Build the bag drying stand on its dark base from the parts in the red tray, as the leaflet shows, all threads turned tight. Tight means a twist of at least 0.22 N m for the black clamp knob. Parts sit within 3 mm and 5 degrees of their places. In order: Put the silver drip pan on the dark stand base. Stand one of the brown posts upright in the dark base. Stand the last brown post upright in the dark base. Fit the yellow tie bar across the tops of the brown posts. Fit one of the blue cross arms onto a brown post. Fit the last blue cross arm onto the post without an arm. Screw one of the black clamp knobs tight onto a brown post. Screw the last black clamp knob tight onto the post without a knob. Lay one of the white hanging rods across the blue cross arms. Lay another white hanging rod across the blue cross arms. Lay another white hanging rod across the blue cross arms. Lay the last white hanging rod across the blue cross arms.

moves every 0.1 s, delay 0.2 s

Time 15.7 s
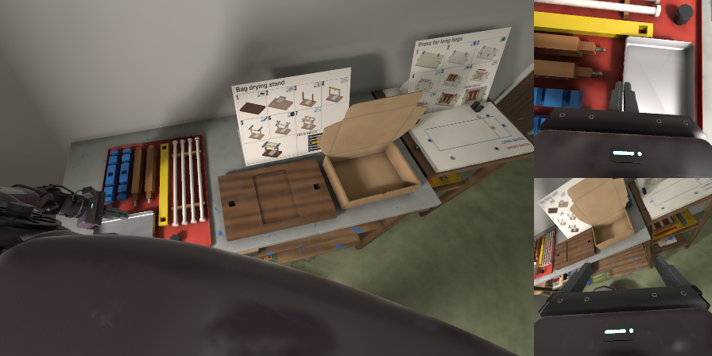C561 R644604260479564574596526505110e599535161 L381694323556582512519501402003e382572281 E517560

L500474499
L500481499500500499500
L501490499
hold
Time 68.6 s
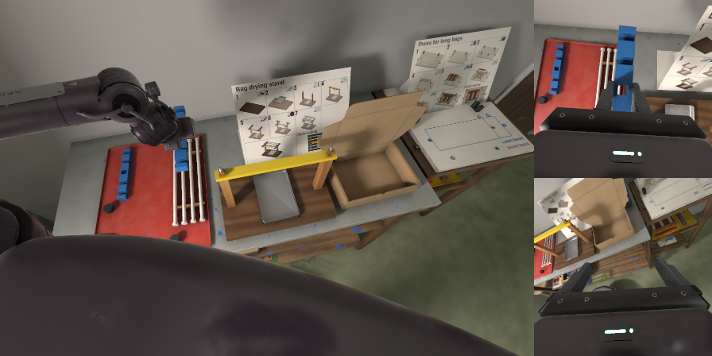C561 R644604260479564574596526505110e599535161 L449632359488582556598500520030e388555299 E517560

L558486494e563473552
Re501500501 L556486495e568459542
L556488494e571457530
L557490493e575460519
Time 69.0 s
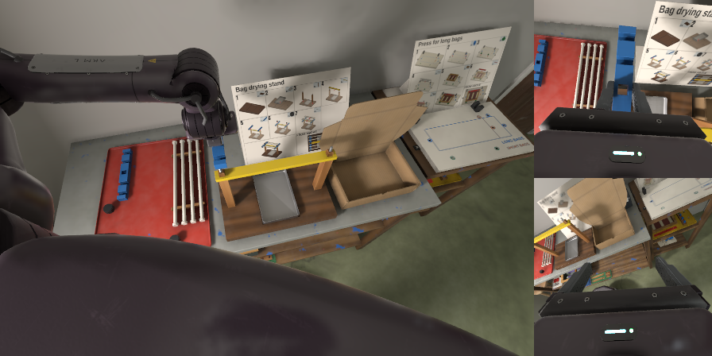C561 R644605259479564574596526505110e599536160 L472628357488582556598500521030e415546320 E517560

L559490494e577461508
L559493494e576465498
L559496494e576469488
L559498494500500499500e572480483
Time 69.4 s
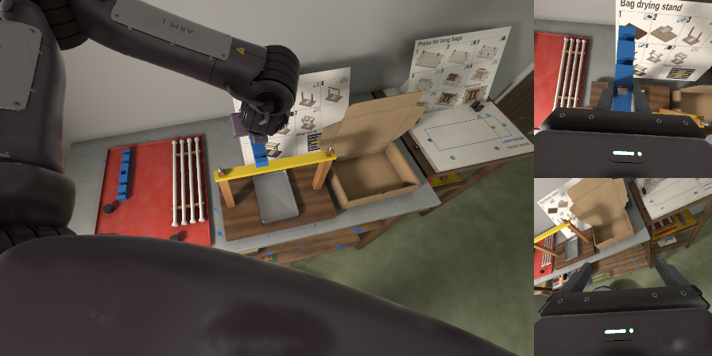C561 R644604259479564574596526505110e598535160 L501622355487582556598501522030e448528325 E517560

L559502494e563500484
L558506494500500500500e556515485
L552512495e549522485
L544517496
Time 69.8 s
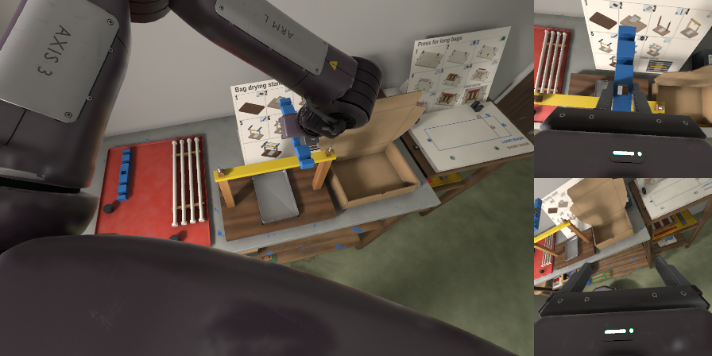C561 R644604259479564574596526505110e597535161 L524623354486582556597501522030e476526318 E517560

L530517497
L518513497e517520494
L507507498
L500502499500500499500
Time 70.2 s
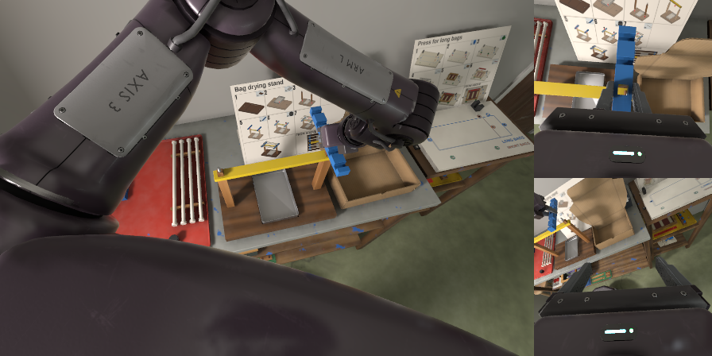C561 R643604259479564574596526505110e597535160 L541630353486582556597501522030e489535313 E517560

hold
L498499499
hold
hold
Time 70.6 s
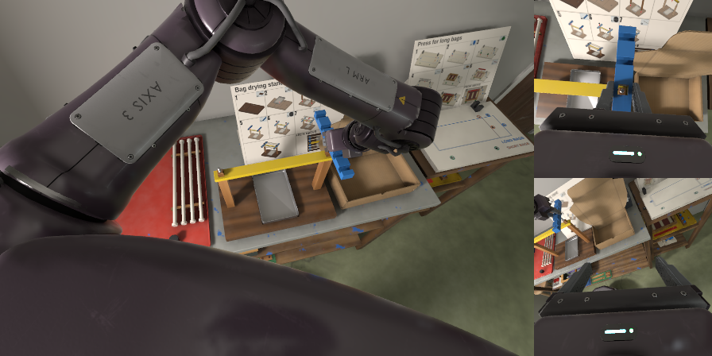C561 R643604259479564574596526505110e597535160 L543632352487582556597500522030e489536313 E517560

L498499499
L497499499
L496499500
hold
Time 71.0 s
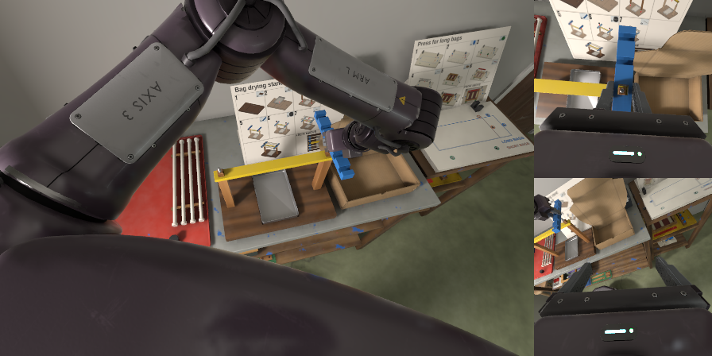C561 R643604259479564574596526505110e597535160 L543632352487582556597500522030e489536313 E517560

hold
hold
L499500498
L500502498
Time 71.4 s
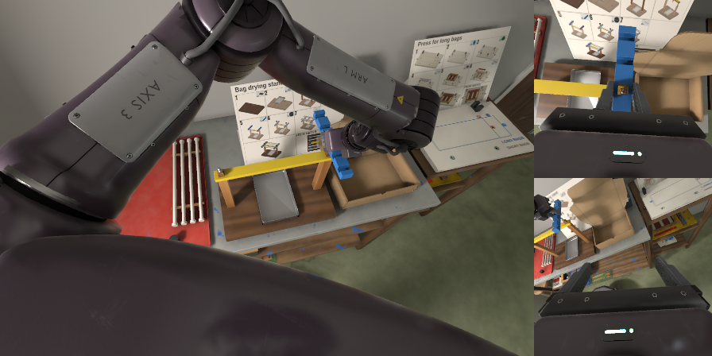C561 R643604259479564574596526505110e597535160 L543632353487582556597500522030e489536313 E517560

L500504499
L499505499
L499505499
L499504499
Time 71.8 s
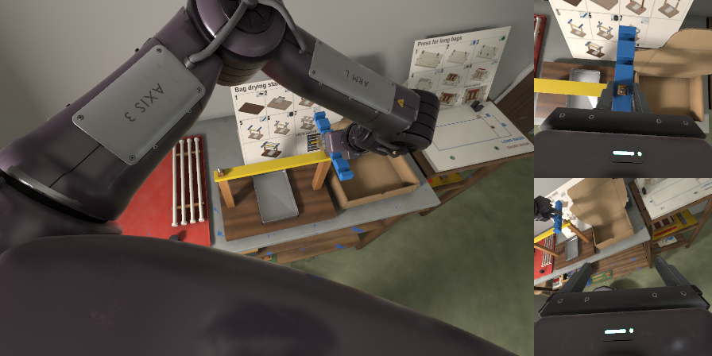C561 R643604259479564574596526505110e597535160 L543634352487582556597500522030e490538313 E517560

L499504499
L498505499
L498505499
L499504499
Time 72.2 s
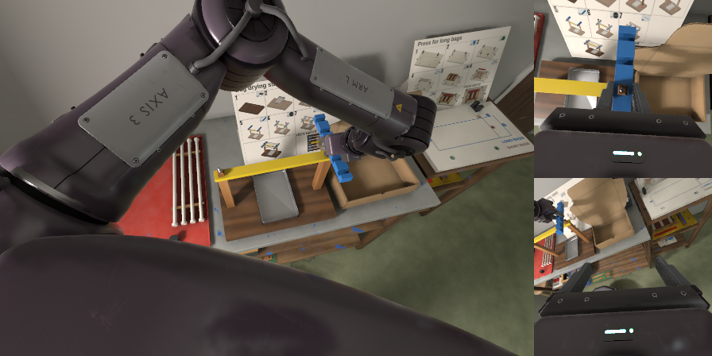C561 R643604259479564574596526505110e597535160 L543637352487582556597501522030e490539313 E517560

L499504499
L499504499
L499505499
L498505499
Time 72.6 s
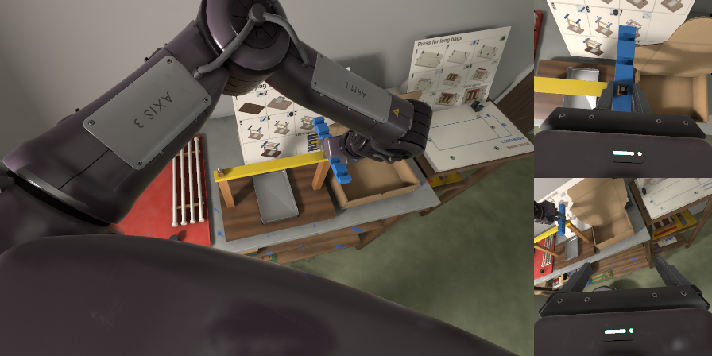C561 R643604259479564574596526505110e597535160 L543639352487582556597500522030e491541313 E517560

L498504499e499508501
L498504500
L498505500
L499505499
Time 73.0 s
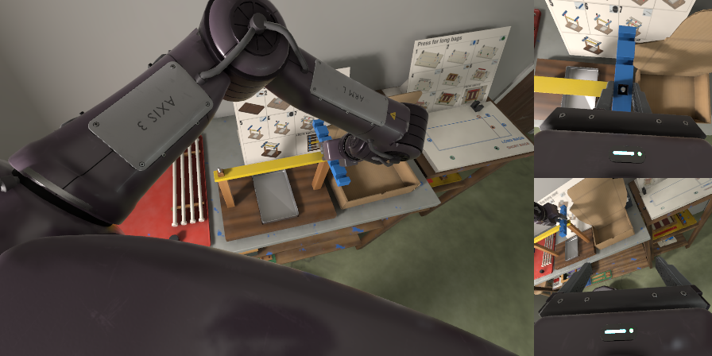C561 R643604259479564574596526505110e597535160 L543642353487582556597500523030e491544313 E517560

L499503498
Le501506500
L498500499
hold
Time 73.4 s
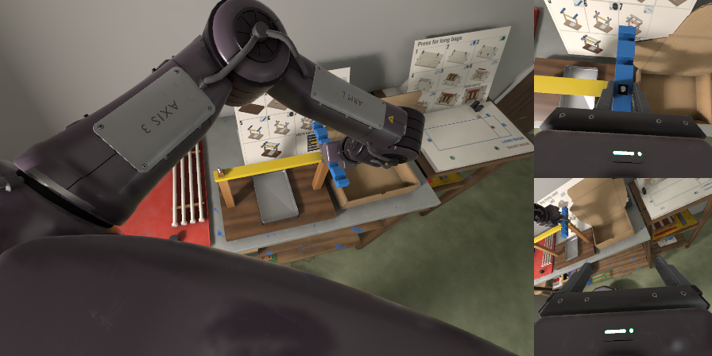C561 R643604259479564574596526505110e597535160 L543643352487582556597500522030e491545314 E517560

hold
L498500499500500500521
hold
hold
hold
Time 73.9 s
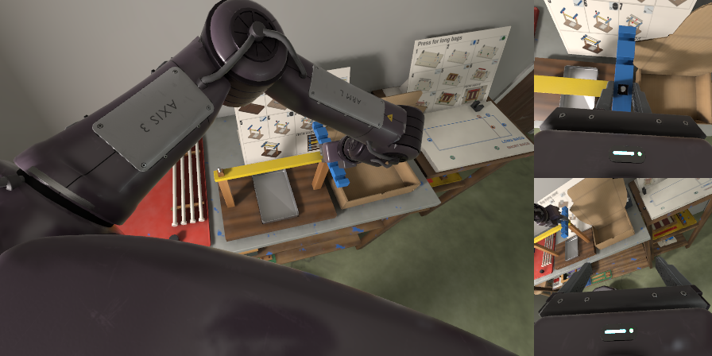C561 R643604260479564574596526505110e597535160 L543643352487582556597500522035e490546314 E517560

hold
hold
L499495498
L499485494
L494477490
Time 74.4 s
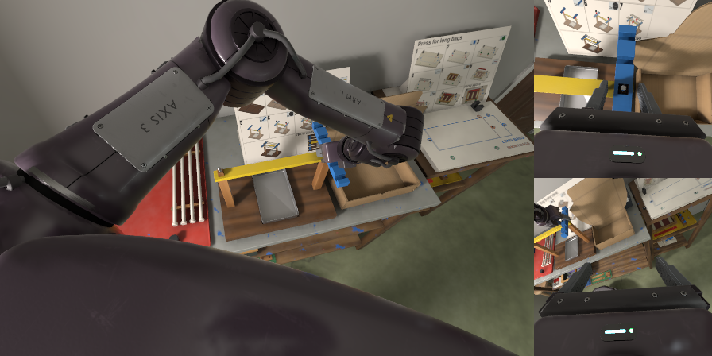C561 R643604259479564574596526505110e597535160 L543643352487582556597500522051e490545314 E517560

L478475489
L460478491e473470511
L445487497e464470513
L437497501e457480515
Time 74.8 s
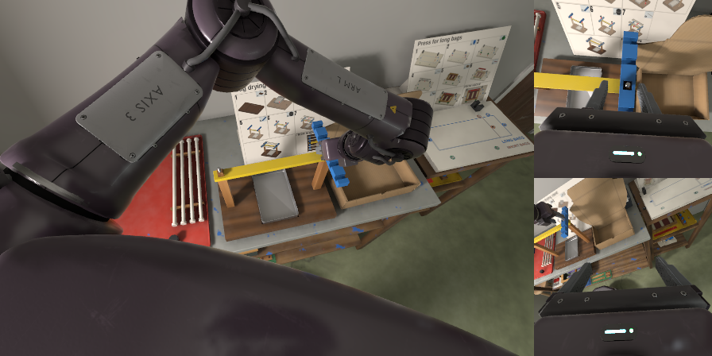C561 R643604259479564574596526505110e597535160 L537634348487582556598500522051e482535317 E517560

L436503505499500500500e454488514
L437507508e453492511
L438509510e448500510
L439510511
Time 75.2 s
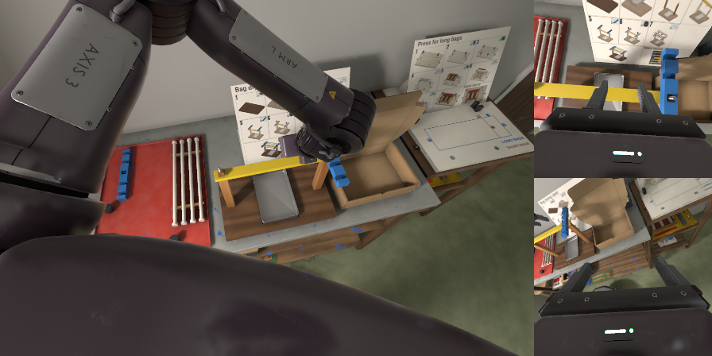C561 R644604260479564574596526505110e598535160 L508633350488582555598500522051e462528323 E517560

L439511513e440510504
L441512514500501500500e428522499
L441514515e420533490
L440515515e420536478
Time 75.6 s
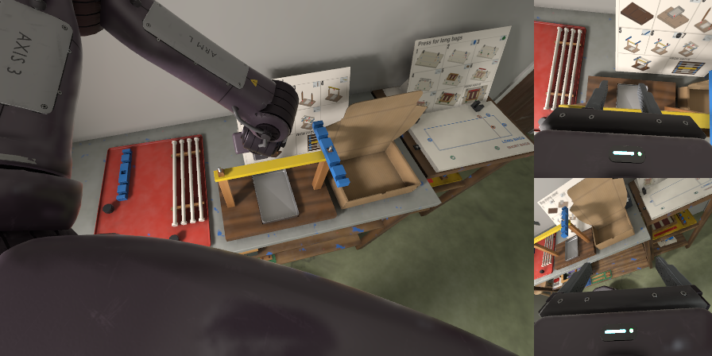C561 R644604259479564574596526505110e598535160 L481639356488582555598500521051e432533325 E517560

L440515515e425536467
L440516515e434530459
L439516514e444520457
L440517512e457515456
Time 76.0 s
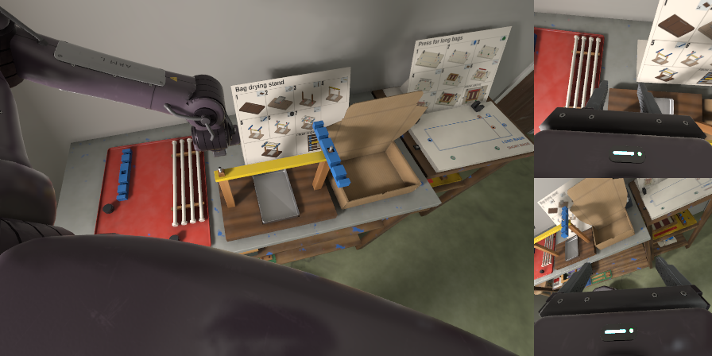C561 R644604259479564574596526505110e599534160 L459645362488583555598500521051e400548311 E517560

L442519510
L441519509
L441521505
L441522502
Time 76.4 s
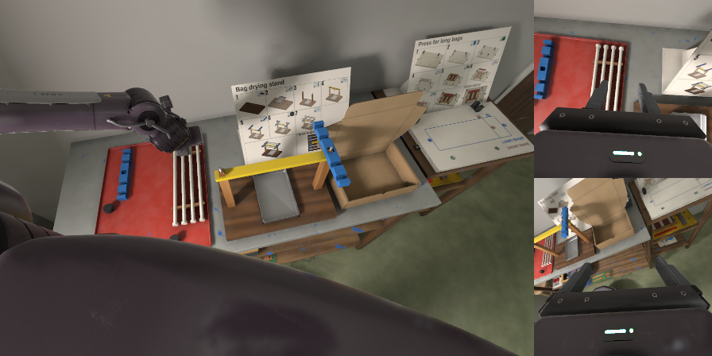C561 R644604260479564574596526505110e599535161 L429654368487582555598500521051e384553294 E517560

L442522499501501500500
L443522495
L443524491500501499500
L445525490
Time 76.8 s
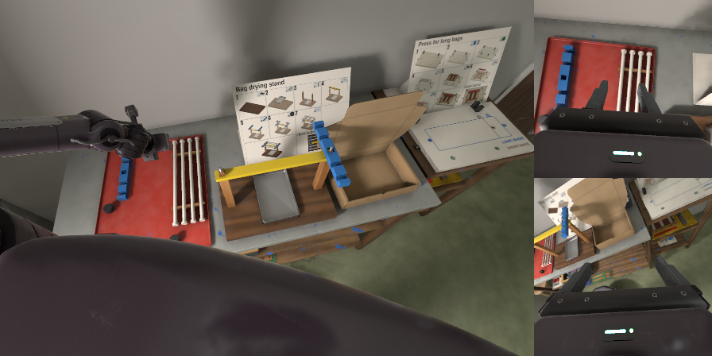C561 R644604260479564574596526505110e599535161 L403664368488582556598500521051e379554283 E517560

L446527488
L448529487
L454529490e506514508
L462526494
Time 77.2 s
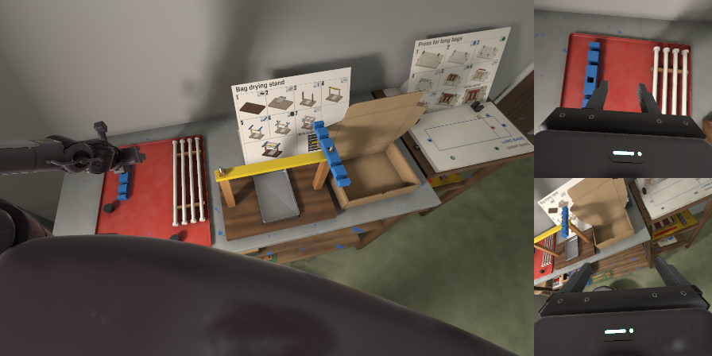C561 R644604260479564574596526505110e599535161 L379677363489582555598500520051e379556283 E517560

L473521496
L484513500
L494506500
hold
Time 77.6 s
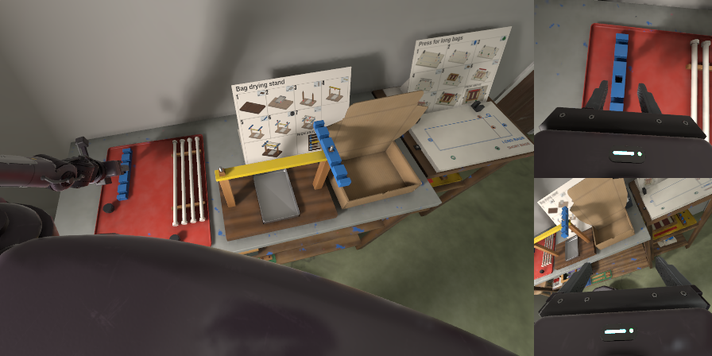C561 R644603260479564574596526505110e599535161 L366686362489582556598499520051e382562288 E517560

L500499498
hold
hold
hold
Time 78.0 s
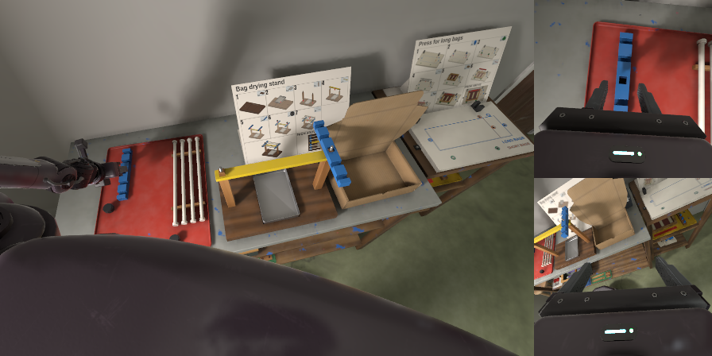C561 R644603260479564574596526505110e599535161 L366686362489582556598500520051e382562288 E517560

hold
hold
L501507503
L500515507501501501500
L499517508
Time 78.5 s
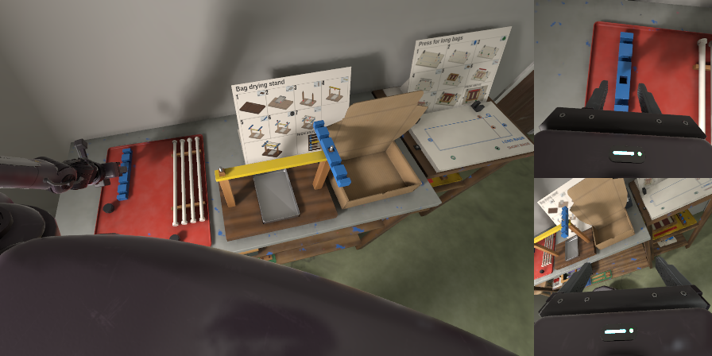C561 R644603260479564574596526505110e599535161 L366689363489582556598500520051e383564289 E517560

L499515507
L499513506
L499512505
L499511505
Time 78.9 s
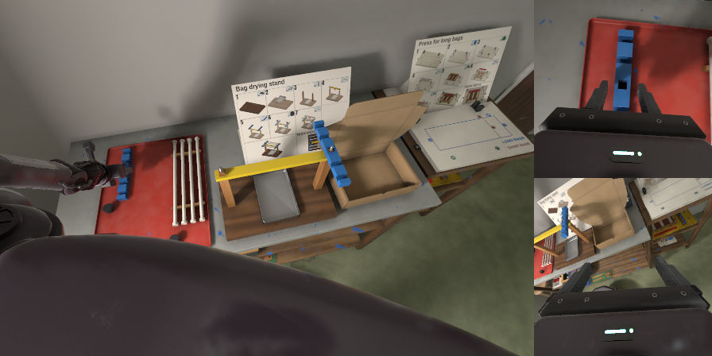C561 R644603260479564574596526505110e599535161 L365696366489582556598500519051e388571294 E517560

L499509504
L499505502
hold
hold
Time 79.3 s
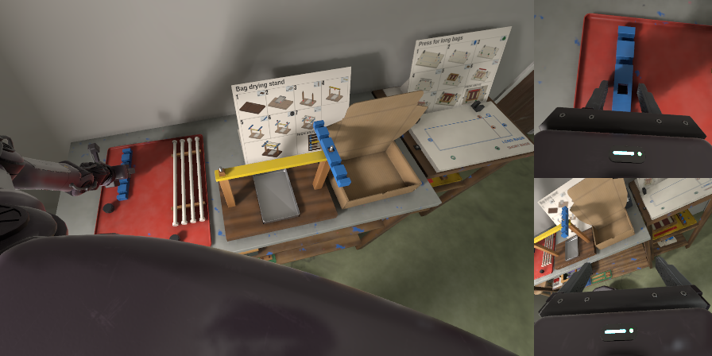C561 R644603260479564574596526505110e599535161 L365699368489582556598500519051e392577296 E517560

L500499499500500500460
L500499499500500500460
L500499499500500500460
hold
L500500499500500500463
hold
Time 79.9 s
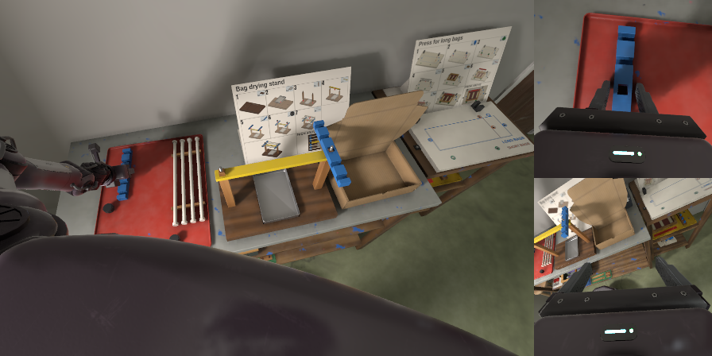C561 R644603260479564574596526505110e599535161 L365699368489582556598500519030e392577296 E517560

L500498499
L500491499
L500483500
L500476499
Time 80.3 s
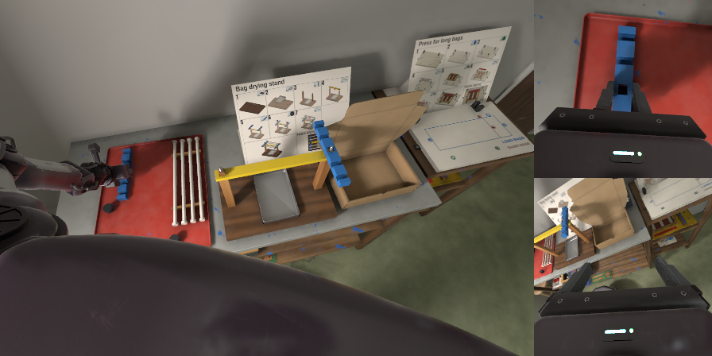C561 R644603260479564574596526505110e599535161 L365699368489582556598500519030e391575295 E517560

L500473498
L500476499
L500483500
L500491500
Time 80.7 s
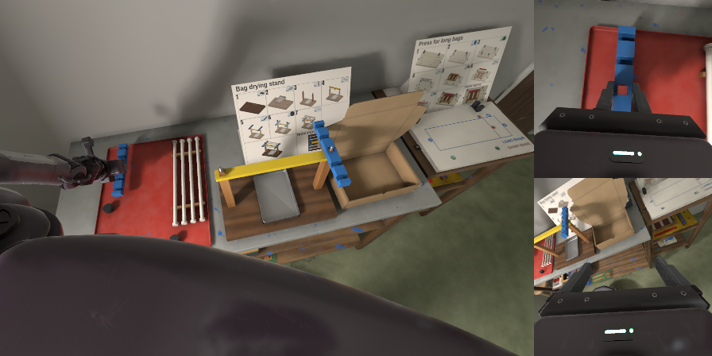C561 R644603260479564574596526505110e599535161 L365688368489582556598500519030e385566291 E517560

hold
hold
hold
L507489497
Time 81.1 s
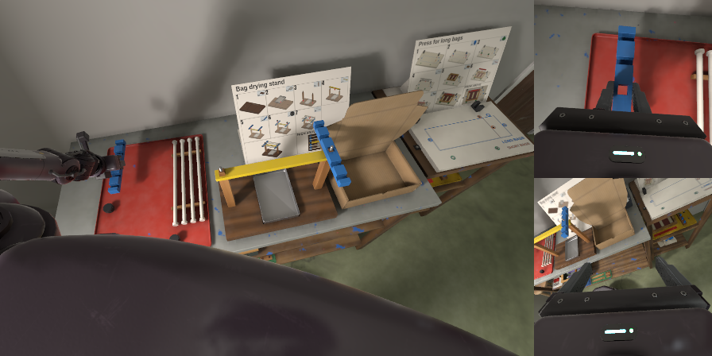C561 R644603260479564574596526505110e599535161 L365685368489582556598500519030e384564290 E517560

L515478494
L525468491
L534462488
L540458487
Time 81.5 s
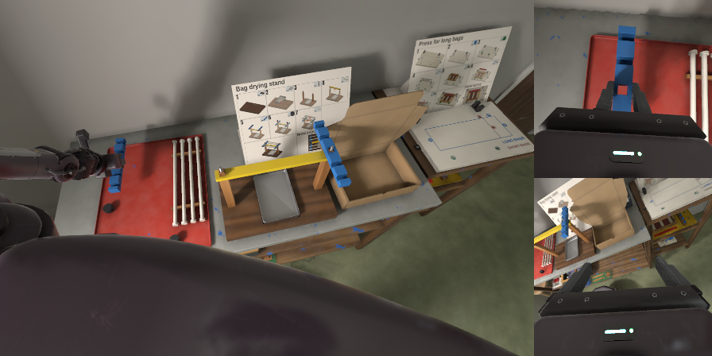C561 R644603259479564574596526505110e599535160 L370679366489582556598501519030e380557284 E517560

L544458486500500500500
L546460485500499500500
L547461484
L548462484
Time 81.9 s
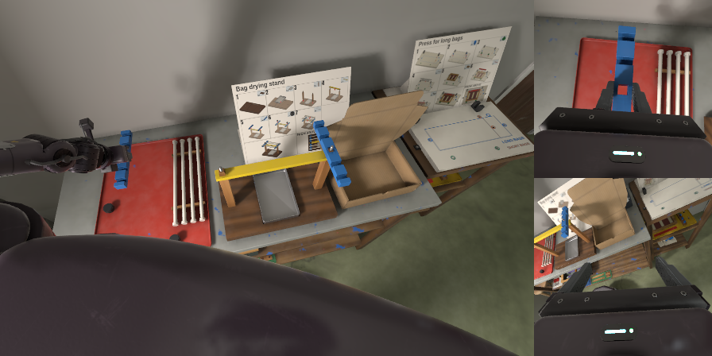C561 R644603260479564574596526505110e599535161 L390659360488582556598501520030e375550270 E517560

L548464484
L549466484
L550467483
L552469483500499500500
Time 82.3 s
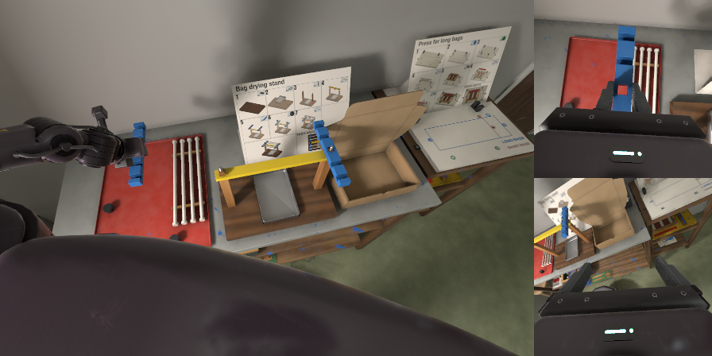C561 R644603260479564574596526505110e599535161 L412643353488582556598501520030e373548265 E517560

L553471483
L554474483
L552477483e524507562
L537485488e525502552
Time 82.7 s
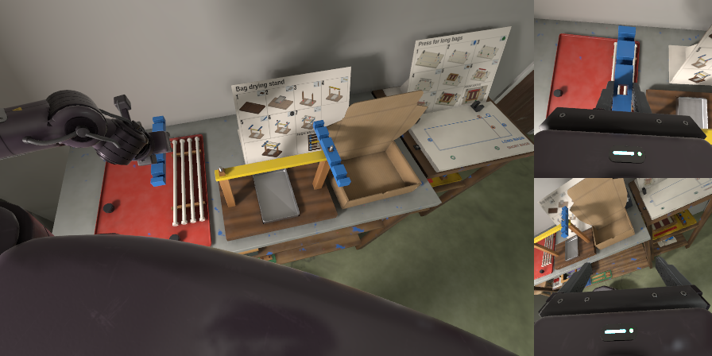C561 R644603260479564574596526505110e599535161 L432631347488582556598501520030e377551279 E517560

L522493493500499500500e520499536
L516497493e517498528
L515497493e519488528
Re501500501 L514497494e523476527
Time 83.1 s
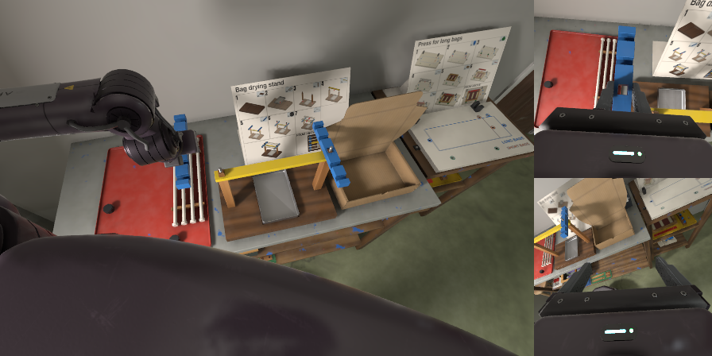C561 R644604260479564574596526505110e598535160 L447626342487582556598501521030e385552296 E517560

L513497495e524471525
L513496495e523476521
L518499493e533477526
L529508489e556477538
